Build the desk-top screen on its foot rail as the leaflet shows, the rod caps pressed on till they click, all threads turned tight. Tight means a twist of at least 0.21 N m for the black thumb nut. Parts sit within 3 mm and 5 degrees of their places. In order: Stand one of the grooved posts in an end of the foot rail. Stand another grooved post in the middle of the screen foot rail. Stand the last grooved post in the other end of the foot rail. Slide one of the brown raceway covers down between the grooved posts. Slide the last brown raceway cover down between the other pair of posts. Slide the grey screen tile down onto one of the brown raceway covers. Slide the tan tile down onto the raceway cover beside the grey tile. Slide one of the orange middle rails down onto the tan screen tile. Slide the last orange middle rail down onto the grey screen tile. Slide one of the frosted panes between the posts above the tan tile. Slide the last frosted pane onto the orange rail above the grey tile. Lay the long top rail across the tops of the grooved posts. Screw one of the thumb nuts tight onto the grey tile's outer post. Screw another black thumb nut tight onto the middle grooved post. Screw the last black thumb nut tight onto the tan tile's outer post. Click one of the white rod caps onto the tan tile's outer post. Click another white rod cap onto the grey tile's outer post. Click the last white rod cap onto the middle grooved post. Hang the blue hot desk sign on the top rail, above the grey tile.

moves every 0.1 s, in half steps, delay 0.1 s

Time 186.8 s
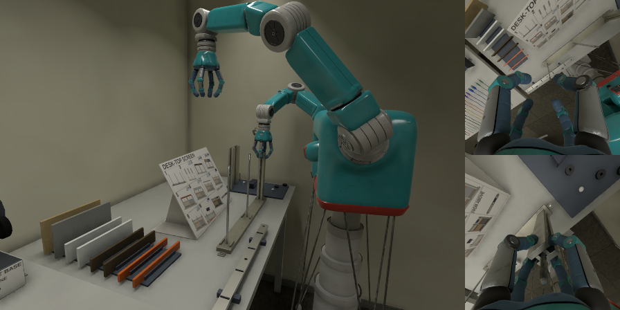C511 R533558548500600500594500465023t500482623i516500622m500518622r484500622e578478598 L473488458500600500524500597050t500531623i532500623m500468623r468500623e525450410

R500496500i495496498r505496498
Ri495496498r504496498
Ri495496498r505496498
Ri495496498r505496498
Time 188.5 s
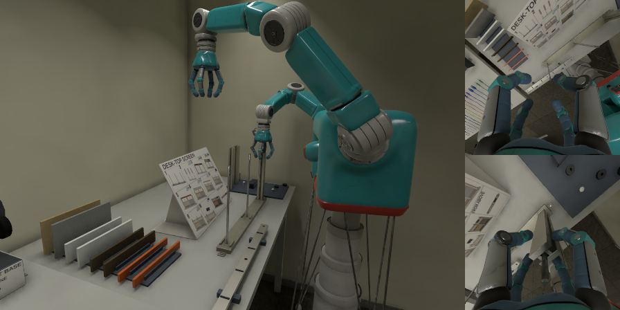C511 R532558548500600500594500465043t500471623i531500622m500528623r468500623e578478598 L473488458500600500524500597050t500531623i532500623m500468623r468500623e525450410

Ri497500500
Rm500501500r503500500
Ri495500500
hold
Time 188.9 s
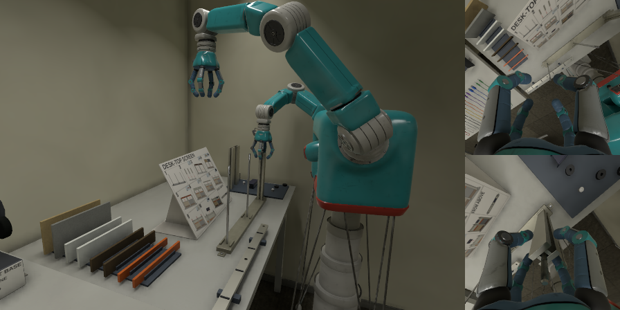C511 R532558548500600500594500465043t500471623i531500623m500528623r470500623e578478598 L473488458500600500524500597050t500531623i532500623m500468623r468500623e525450410

hold
hold
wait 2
R502476501t500497500i503500500m500503500r497500500
R503452499
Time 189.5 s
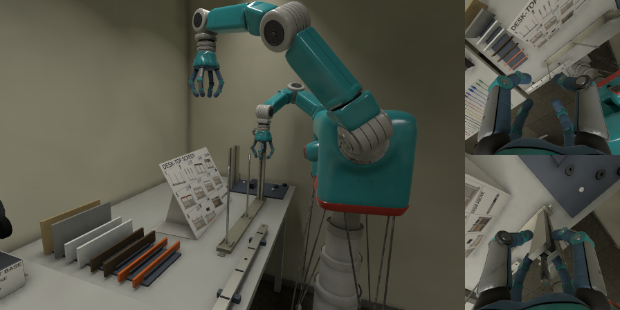C511 R533557548501600500594499465044t500471623i529500623m500529623r471500623e578478598 L473488458500600500524500597050t500531623i532500623m500468623r468500623e525450410

R501428498
R500416504
R487434530
R474464556
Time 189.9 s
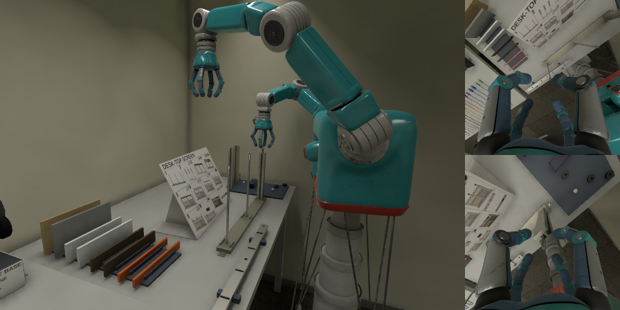C511 R532542549500600500594500465050t500468623i531500623m500532623r468500623e583474598 L473488458500600500524500597050t500531623i532500623m500468623r468500623e525450410

R463490578
R459504585e510514511
R458508587e505512508
R458506587e499514506
